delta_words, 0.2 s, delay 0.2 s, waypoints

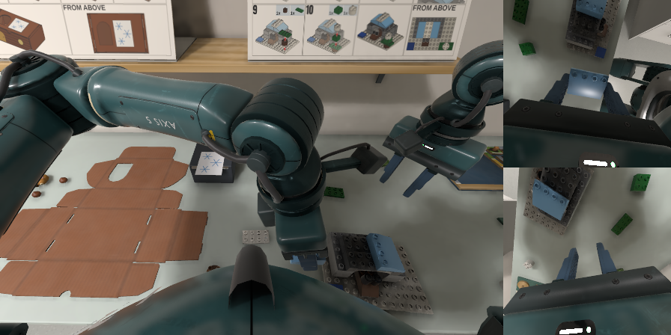R 290 298 247, 1 100 1, -63 0 78, 35. L 82 291 130, 29 96 -2, -3 -1 -100, 63. Base. Head 0 46. Camera 454, 0 72 70, 100 0 0

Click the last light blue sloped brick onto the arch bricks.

R right 0 tipaway 0 L right 98 down 35 away 4 ccw 2 close 10 B500500500
